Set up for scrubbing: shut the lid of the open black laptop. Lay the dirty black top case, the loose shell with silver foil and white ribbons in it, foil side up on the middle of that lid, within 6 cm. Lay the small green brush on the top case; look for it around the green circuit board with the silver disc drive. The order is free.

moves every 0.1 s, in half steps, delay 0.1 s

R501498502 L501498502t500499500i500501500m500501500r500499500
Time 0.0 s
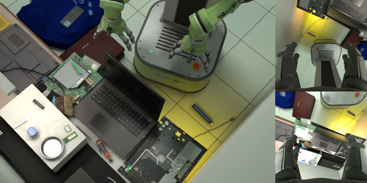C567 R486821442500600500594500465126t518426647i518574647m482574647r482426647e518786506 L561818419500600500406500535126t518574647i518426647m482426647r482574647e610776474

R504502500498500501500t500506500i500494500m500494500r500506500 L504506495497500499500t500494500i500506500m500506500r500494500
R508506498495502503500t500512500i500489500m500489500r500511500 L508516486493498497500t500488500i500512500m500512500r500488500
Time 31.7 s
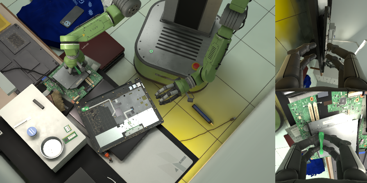C567 R439905450500600500420500441008t519489646i518513646m482511646r482490646e500835497 L540910413412520456482402491028t518522646i518478647m482478647r482522647e614834479

R501478502i500488495
R499468503
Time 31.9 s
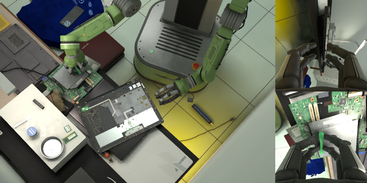C567 R439904450500600500420500441008t519489646i518513646m482511646r482490646e500835497 L540910413412520456482402491028t518522646i518478647m482478647r482522647e614834479

R500460500
R500458500
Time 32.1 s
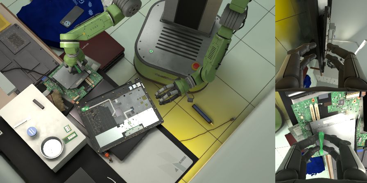C567 R439900450500600500420500441008t519489646i518513646m482511646r482490646e500835497 L540910413412520456482402491028t518522646i518478647m482478647r482522647e614834479

R500466500
R500478500
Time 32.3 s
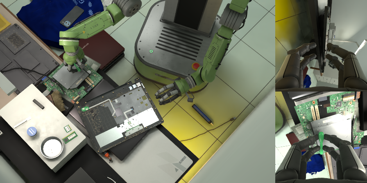C567 R439896450500600500420500440008t519489646i518513646m482511646r482490646e500835497 L540910413412520456482402491028t518522646i518478647m482478647r482522647e614834479

hold
hold
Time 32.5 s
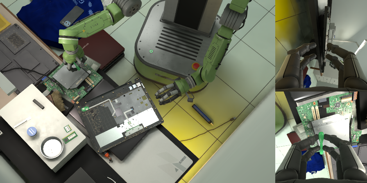C567 R439894450500600500420500441008t519489646i518513646m482511646r482490646e500835497 L540910413412520456482402491028t518522646i518478647m482478647r482522647e614834479

R501498502
hold
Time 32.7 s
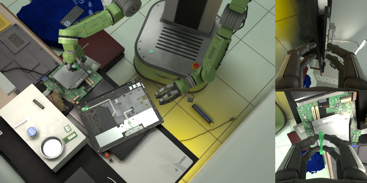C567 R439894450500600500420500440008t519489646i518513646m482511646r482490646e500835497 L540910413412520456482402491028t518522646i518478647m482478647r482522647e614834479

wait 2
L503496501
L504494502
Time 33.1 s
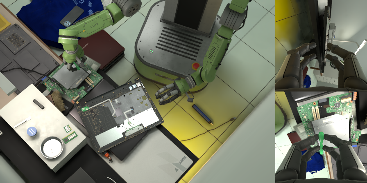C567 R439894450500600500420500441008t519489646i518513646m482511646r482490646e500835497 L540910413412520456482402491028t518522646i518478647m482478647r482522647e614834479

hold
hold
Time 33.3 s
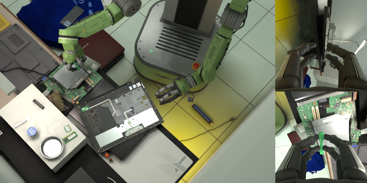C567 R439894450500600500420500441008t519489646i518513646m482511646r482490646e500835497 L540909413412520456482402491028t518522646i518478647m482478647r482522647e615834480

hold
hold
R512498493500496500500
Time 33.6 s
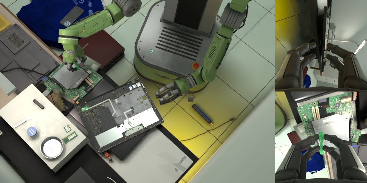C567 R439894450500600500420500441008t519489646i518513646m482511646r482490646e500835497 L540909413412520456482402491028t518522646i518478647m482478647r482522647e615834480

R526498485500490500500
R545498470500484500500
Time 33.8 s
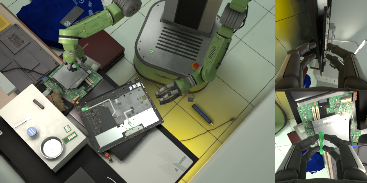C567 R440894449500600500421500439008t519489646i518513646m482511646r482490646e501835497 L540909413412520456482402491028t518522646i518478647m482478647r482522647e615834480

R564500459500478500500
R580500450500470500500
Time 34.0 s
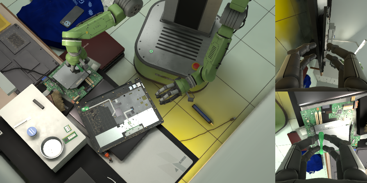C567 R446894445500600500425500434008t519489646i518513646m482511646r482490646e504836497 L540909413412520456482402491028t518522646i518478647m482478647r482522647e615834480

R588500445500468500500
R593500442499468498500 L501498502
